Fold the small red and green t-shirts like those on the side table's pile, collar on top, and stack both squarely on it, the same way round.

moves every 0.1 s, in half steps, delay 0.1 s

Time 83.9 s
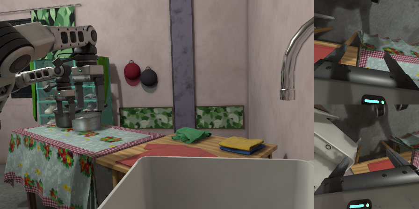C508 R447529446500600500430500571110e425488379 L394551540500600500430500572110e325507555

hold
B501500498
B502500492
B504500483
B506500475
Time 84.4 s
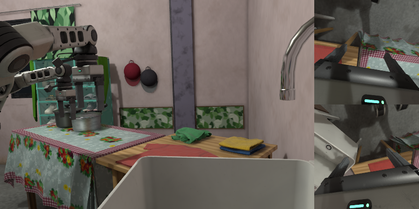C508 R447529445500600500431500573110e425488378 L396551539500600500431500573110e326507555

R501500498 B508500467
B510500459
L501500498 B512499452
B513499446
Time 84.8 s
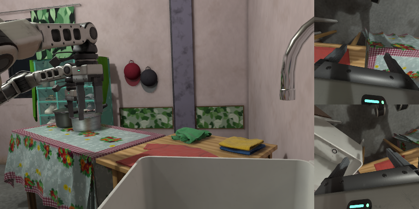C508 R450529434500600500439500580110e421488371 L409551534500600500440500580110e339507557

L503500499 B514499440
R498500499 B516499434
B517499429
B518499425
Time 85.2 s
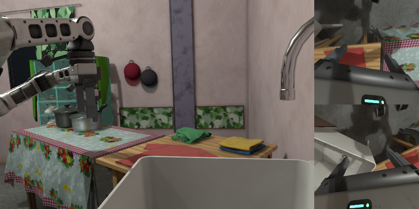C508 R451529416500600500455500589110e412489360 L430551522500600500456500590110e365507558

B519499422
B520499420
R501500498 L501500498 B520498418
B520498417
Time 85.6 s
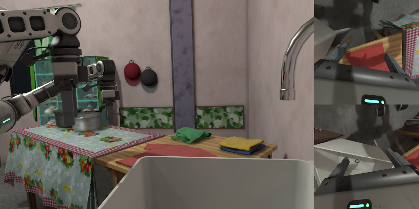C508 R448529393500600500478500598110e397489349 L453551501500600500478500598110e397507552

B520498418
B520499419
B519499421
B518499423
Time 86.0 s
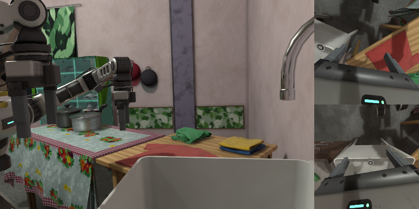C508 R440529371500600500503500600110e379489340 L471551474500600500503500600110e430507537

B518498427
B517499431
B515499436
L499500502 B514499442
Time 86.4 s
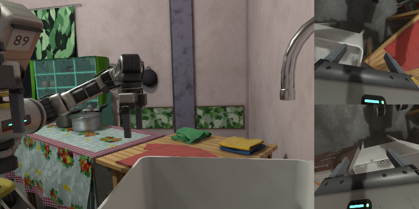C508 R426529352500600500527500596110e357489337 L481551445500600500527500596110e459507512

B513499449
R502500501 B511500455
B509500462
L499500502 B507500470
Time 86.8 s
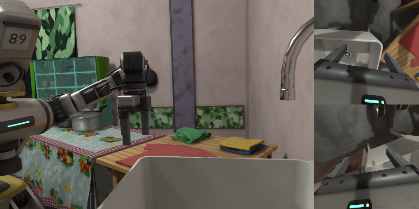C508 R417529343500600500539500592110e348489337 L483551428500600500539500592110e469507500

R502500501 B505500479
L501500503 B503500487
R502500501
B501500503
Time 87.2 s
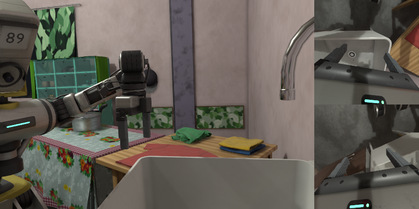C508 R413529340500600500544500590110e343488338 L484551421500600500544500590110e475508492

B503500512
B505500520
B507500529
R502500501 L501500503 B509500537
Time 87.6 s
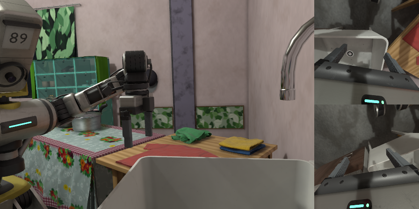C508 R419529341500600500540500592110e347488337 L486551426500600500540500592110e474508495

B511500544
B513501550
B515501557
B516501563
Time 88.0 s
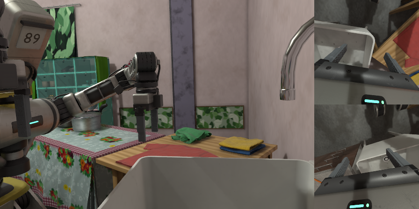C508 R439529348500600500527500596110e366488333 L493551440500600500527500596110e472508506

B517501569
B518501573
R501500503 B519501576
L499500502 B519502579
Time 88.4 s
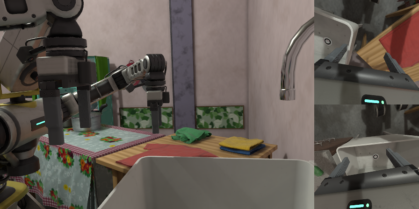C508 R466529362500600500506500600110e397488332 L499551464500600500506500600110e465508523

B520502581
B520502582
B520501583
B520501582
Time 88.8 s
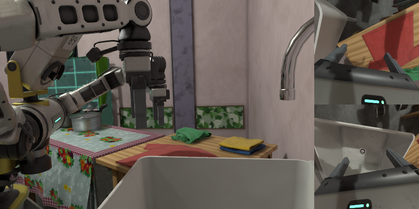C508 R492529385500600500481500598110e432488339 L499551492500600500481500598110e452508541

B520501580
B520502578
B519502575
B517501570
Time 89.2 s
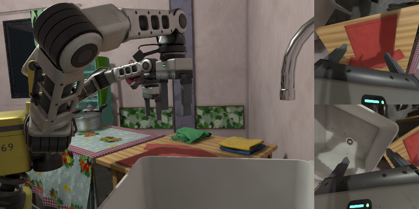C508 R512529413500600500458500591110e465488355 L493551519500600500458500591110e435508555

B516501565
B515501560
B513501555
R501500498 L501500498 B511500548
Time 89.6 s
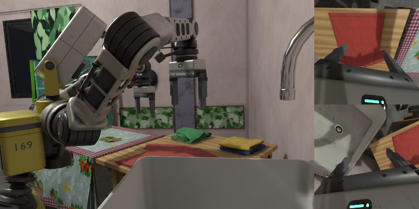C508 R522529439500600500441500581110e489488373 L484551539500600500442500581110e419508564

B510500540
B508500532
L502500501 B506500524
B504500516
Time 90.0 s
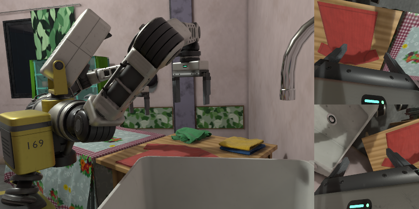C508 R526529454500600500432500574110e502488387 L476551550500600500433500574110e408508567

R499500497 L501500498 B502500508
R499500497 B502500502
B503500499
B504500499
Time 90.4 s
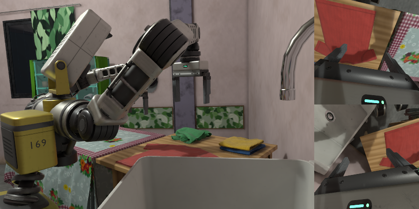C508 R527529457500600500431500572110e505488390 L475551552500600500431500572110e406508568

hold
hold
hold
hold
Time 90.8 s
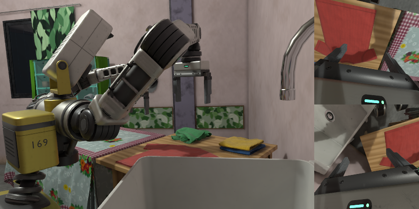C508 R528529458500600500431500572110e505488391 L476551552500600500431500573110e407508568

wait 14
L508514530501498498489
L516528560505498496478
L516536572505498496500
L517534567505498496489
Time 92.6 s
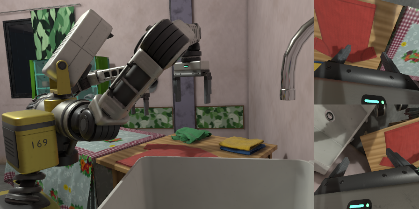C508 R528529458500600500431500572110e505488391 L478554558501600501431500572088e407510569

L516532565505496496500
L514534559506496494489
L513534554506496494500
L511534548505498496489e501512503
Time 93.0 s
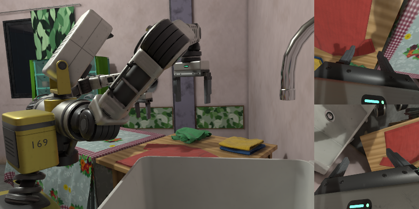C508 R528529458500600500431500572110e505488391 L481561572505600505429500570066e407515571

L511532541505498496500
L510532536505498496500
L508532530504498498500
L506532526501498498495
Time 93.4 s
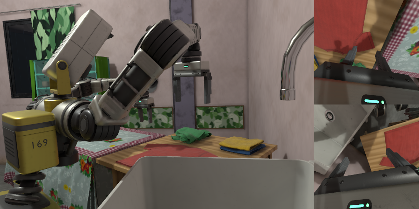C508 R528529458500600500431500572110e505488391 L484568582508599508428500569055e408518572

L506532522
L505532524500500500497
L506534522
L505532519
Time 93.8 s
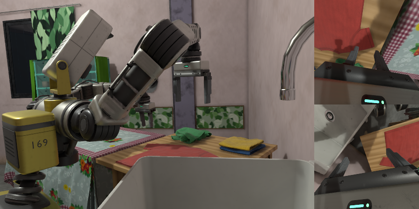C508 R528529458500600500431500572110e505488391 L485575587508599508427500569047e409522572

L503532518
L503532515501500498495
L504534514
L503532511
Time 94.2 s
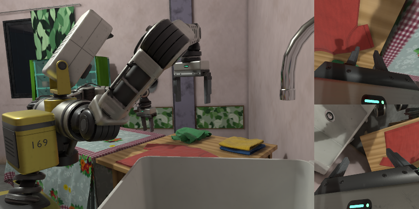C508 R528529458500600500431500572110e505488391 L486582591508599508427500569042e410526572

L502532508
L501528505
L500518500e504502500
L500506500500500500497
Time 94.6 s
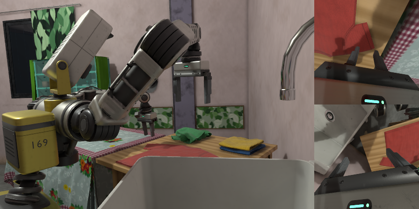C508 R528529458500600500431500572110e505488391 L486590593508599509427500569042e411530572

hold
hold
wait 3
R502500497
R504498493503502499500
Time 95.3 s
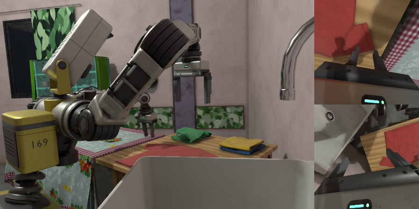C508 R528529458500600500431500572110e505488391 L486590593508599509427500569039e411529572

R505498487503504499500
R507498481503504499500
R510498478504504500500e491510479
R512498475505506499500e487510474
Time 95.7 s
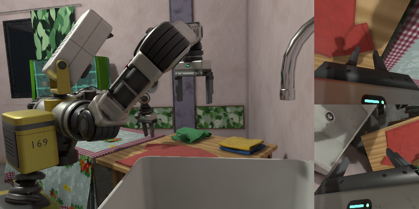C508 R529528454500600502433498574110e505490388 L486590593508599509427500569039e411529572

R511498469507506500500e490516469
R511500465507508500500e493524464
R514502464509508501500e493528464
R514506464509506501500e493534464
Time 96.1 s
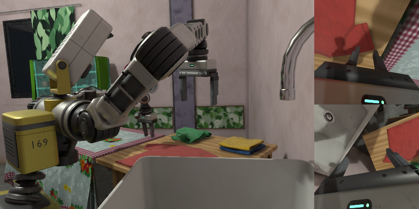C508 R532528448501600508437494577110e503494381 L486590593509599509427500569039e411529572

R512508463511506502500e494538462
R508512466511504502500e496544463
R508516470512502503500e498548467
R508520474512502503500e501552470
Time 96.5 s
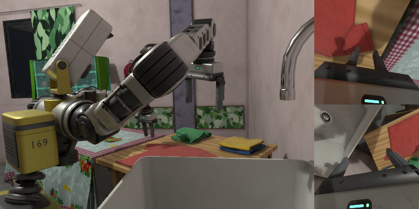C508 R534530440500599517440487579110e502502373 L486590593509599509427500569039e411529572

R507522481512500503500e505554475
R505526487513498505500e511560481
R503528495513496505500e512560486
R501528505513492505500e518558497
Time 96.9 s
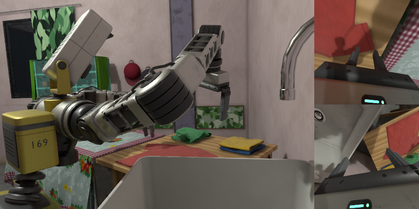C508 R535536436497596527440477576110e503515367 L486590593509599509427500569039e411529572

R500526516511490504500e523556504
R498526527511488504500e528556512
R493524535511488504500e533550519
R492522542509486505500e534546529
